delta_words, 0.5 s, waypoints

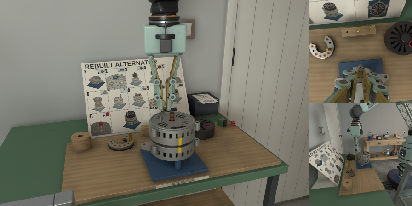R 27 286 747, 0 100 1, 100 0 3, 11. Camera 470, -1 36 93, 100 2 0

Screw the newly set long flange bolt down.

R left 1 near 1 cw 47 close 11
